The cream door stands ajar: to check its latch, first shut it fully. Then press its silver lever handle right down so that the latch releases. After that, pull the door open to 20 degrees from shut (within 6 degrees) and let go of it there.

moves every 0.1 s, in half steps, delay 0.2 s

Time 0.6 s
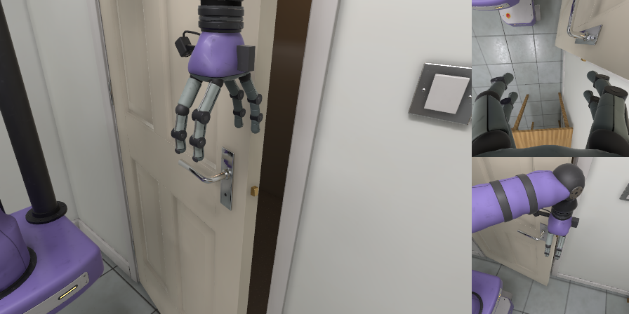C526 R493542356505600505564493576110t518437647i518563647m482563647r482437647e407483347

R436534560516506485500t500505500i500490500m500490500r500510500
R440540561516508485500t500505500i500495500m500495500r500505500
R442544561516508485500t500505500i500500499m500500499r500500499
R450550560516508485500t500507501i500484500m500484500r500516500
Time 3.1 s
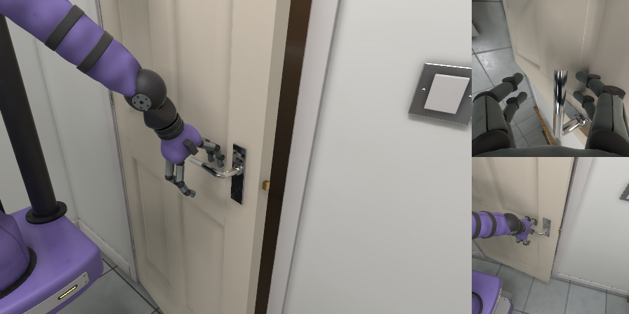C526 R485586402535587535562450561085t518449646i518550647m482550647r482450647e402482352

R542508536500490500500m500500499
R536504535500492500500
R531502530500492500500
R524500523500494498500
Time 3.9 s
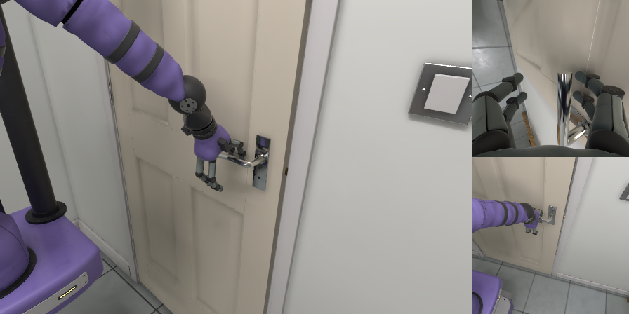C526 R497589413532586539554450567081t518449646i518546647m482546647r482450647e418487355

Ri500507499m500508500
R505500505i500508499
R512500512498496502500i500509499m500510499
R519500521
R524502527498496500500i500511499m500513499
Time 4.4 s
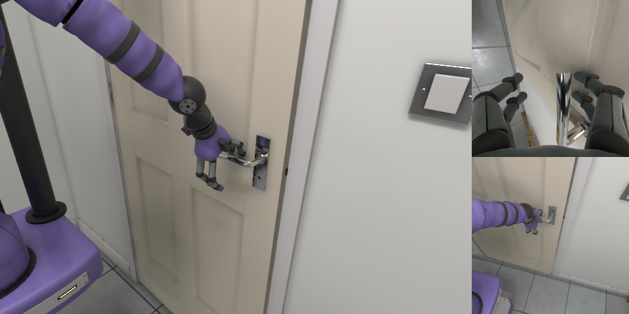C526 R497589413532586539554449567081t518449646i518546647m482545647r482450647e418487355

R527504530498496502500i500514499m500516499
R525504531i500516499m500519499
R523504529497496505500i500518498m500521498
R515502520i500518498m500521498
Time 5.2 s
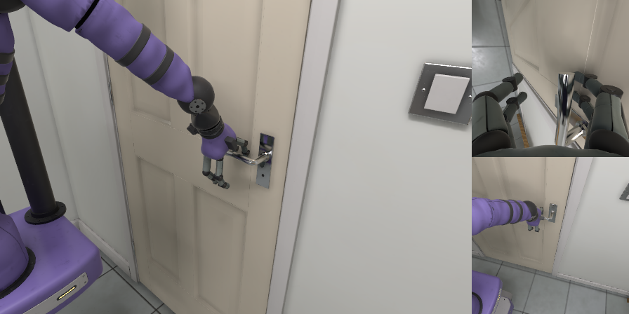C526 R500589416531586541551448569079t518449646i518544647m482542647r482450647e422489355

R505502509496502503500t500509500i500497500m500498500r500506500
R493506497496504503500t500514500i500489500m500490500r500511500
R489514494496504503500t500511500i500489500m500489500r500511500
R493522493t500511500i500488500m500488499r500512500
R498526498t500512500i500495500m500494499r500512500
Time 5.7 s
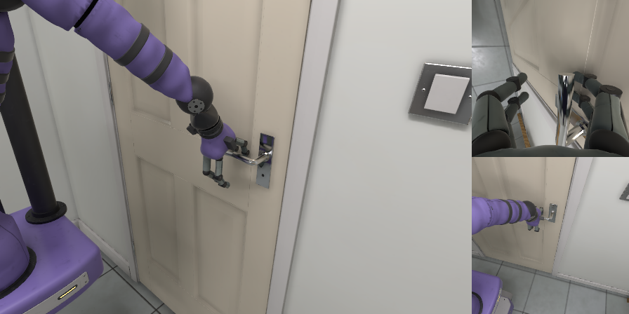C526 R499590416532586540553449568061t518461647i518538647m482537647r482457647e421489355

R502532502t500505500i500494500m500494500r500512500
R503534504t500505500i500495500m500499500r500506500
R503538504t500502500i500498500m500499500
R501538504t500509498i500490497m500489497r500510497
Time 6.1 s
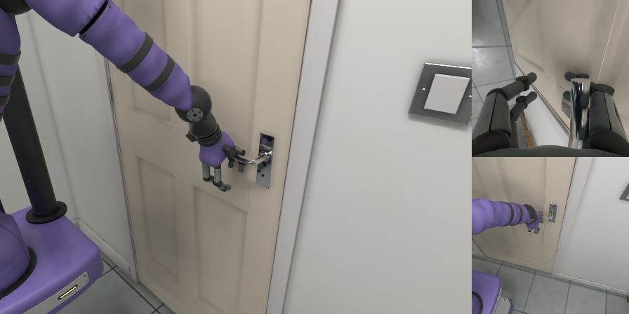C526 R499596416531586539553450568042t518471647i518529647m482529647r482471647e425491356

R501536504t500514495i500481493m500479493r500520493
R501534504t500499500i500501500m500499500r500500501
R500532502m500506503r500493503
R500528502m500511504r500490503
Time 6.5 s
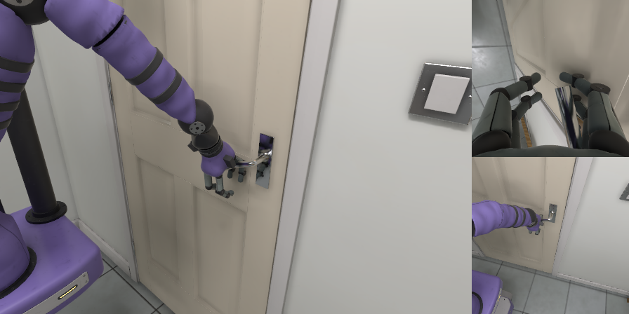C526 R500603417531587539553450569016t518483644i518515643m482517643r482485643e430493358

R502524502i500504501m500507502
R505522503i500503501m500508502
R505518503i500503501
R502518500
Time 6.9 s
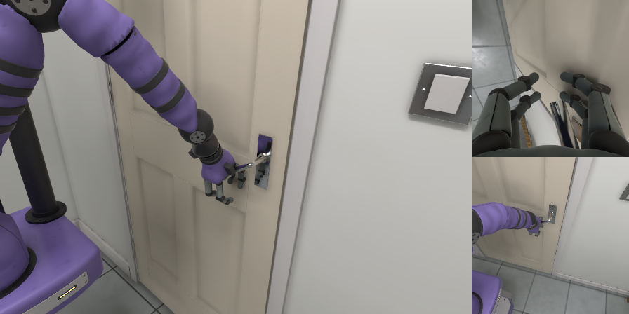C526 R501607418532587539553450569034t518475646i518524646m482524646r482475647e433495359

Rm500506501
hold
hold
R495512491505502505500i500502500
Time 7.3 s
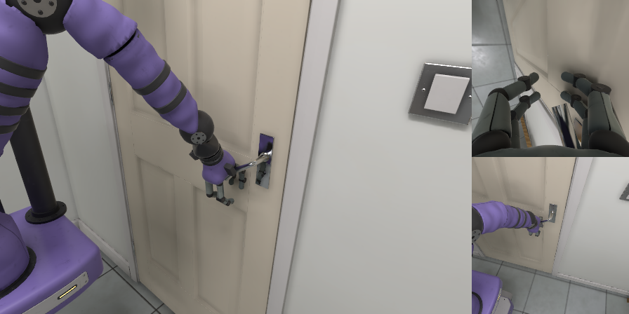C526 R501608418532587537552451569035t518475646i518525647m482525647r482474647e432495360

R487510484
R478506473503504506500i500502500
R470500464501504506500
R461494455501506506500i500499500
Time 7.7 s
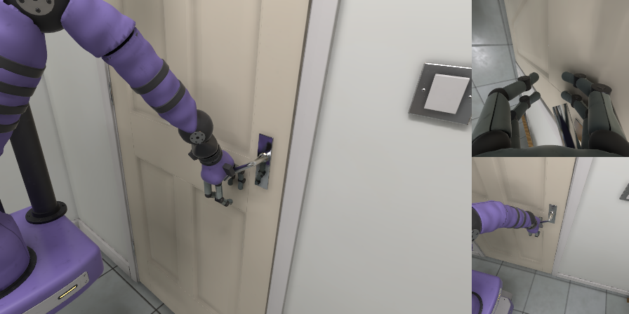C526 R499608416532588536554452569036t518475646i518527647m482526647r482474647e430494360

R452488449501506506500
R448478447499506506500m500501500
R448472449499506506500m500498499
R448470451497508507500
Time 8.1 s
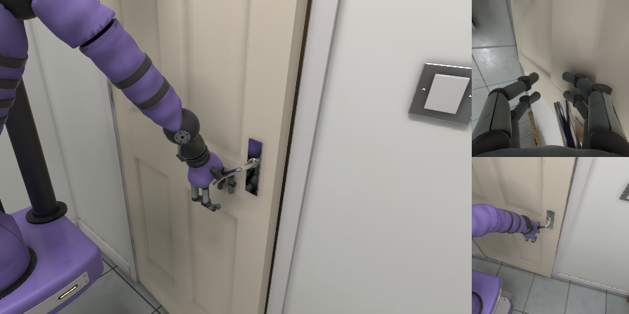C526 R490606407530590533558456569036t518475646i518526647m482531648r482474647e421488355

R449472453497508507500m500498499
R445474458497506507500m500498500
R441478458497506507500m500498500
R439484458495506507500m500498500
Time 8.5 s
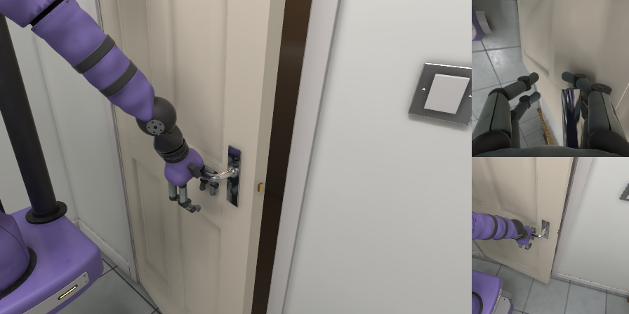C526 R478599397528592528563460567036t518475646i518526647m482528647r482474647e405483352

R439488458495506507500m500498500
R444490464497506505500
R451490471497504505500
R462492477497504505500
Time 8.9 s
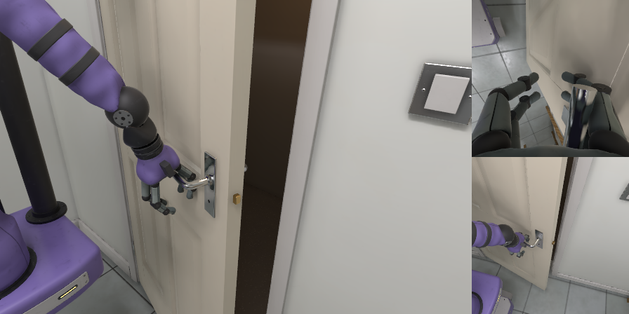C526 R465596387525594524568465565036t518475646i518526647m482526647r482474647e390481351

R471494482496504503500
R480496489m500502500
R487498494498500502500m500503500
R493498497
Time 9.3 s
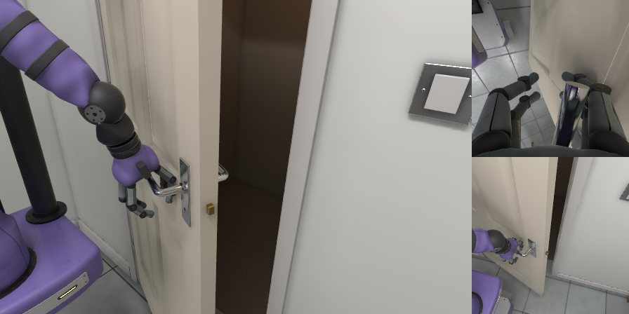C526 R457594382524595521570468564036t518475646i518526647m482523646r482474647e381481351

Rm500503500
Rm500501500
hold
R500498500
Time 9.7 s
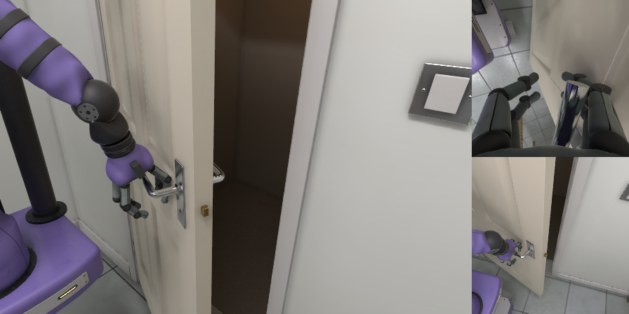C526 R455594382523595521570469564036t518475646i518526647m482526646r482474647e380481351

R500484500e489500494
R500466500
R498446498
R493430493t500497500i500503500m500503500r500497500
R485420484t500491500i500509500m500509500r500491500
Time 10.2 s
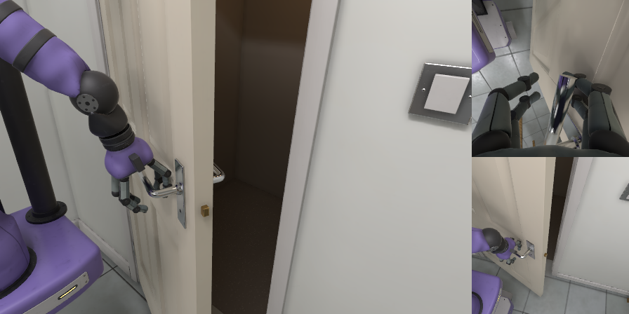C526 R455587382523595521570469564036t518475646i518526647m482526646r482474647e374481350

R480416475t500486500i500514500m500514500r500486500
R475418465t500484500i500517500m500517500r500483500
R469422458t500483500i500518500m500518500r500482500
R469426454t500483500i500518500m500518500r500482500
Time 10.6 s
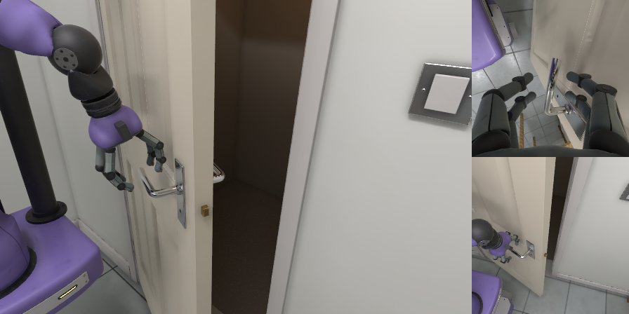C526 R451569376523595521570469564063t518460646i518539647m482539647r482461647e358484349

R469430452t500483500i500518500m500518500r500482500
R473442455t500483500i500518500m500517500r500482500
R479458465t500484500i500517499m500517499r500483499
R489478481t500491500r500488499
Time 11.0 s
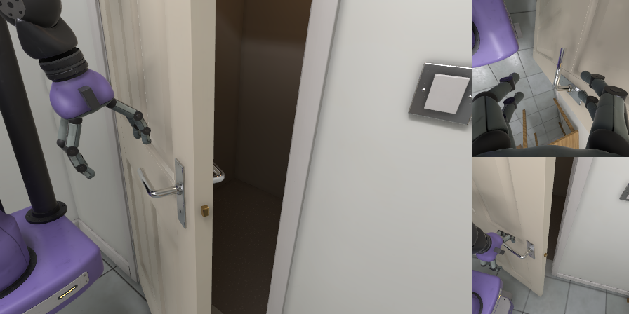C526 R444554366523595521570469564109t518438647i518562647m482562647r482438647e347488348

Rt500494500m500506500
Ri500502500
R500500500
hold
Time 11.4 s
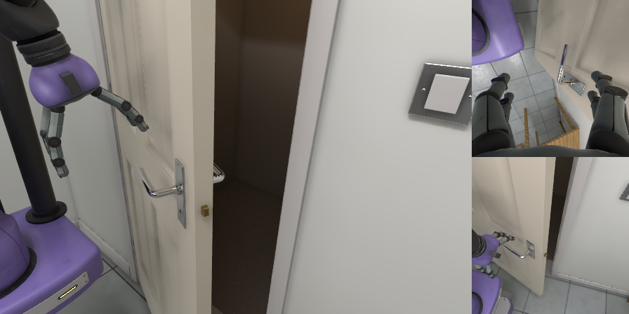C526 R443551364523595521570469564126t518426647i518574646m482574646r482426646e345489348

hold
hold
hold
hold
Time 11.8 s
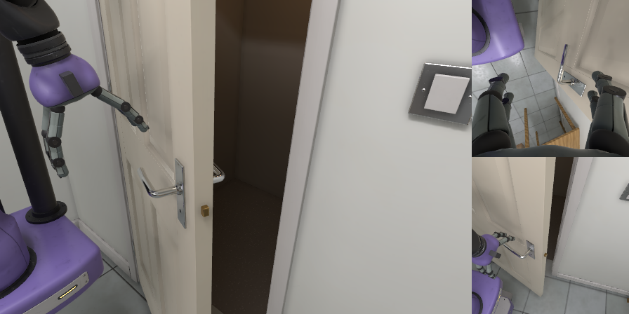C526 R443551364523595521570469564126t518426647i518574646m482574647r482426646e345489348

hold
hold
hold
hold
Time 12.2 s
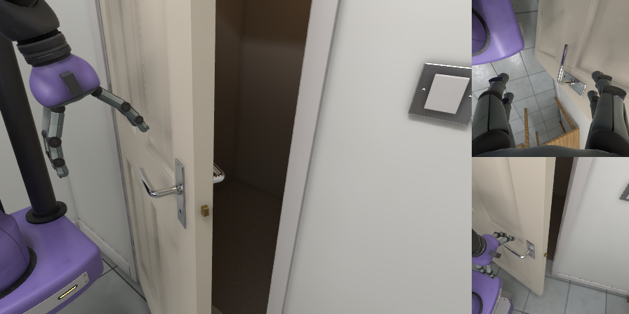C526 R443551364523595521570469564126t518426647i518574646m482574647r482426646e345489348

hold
hold
hold
hold
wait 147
done
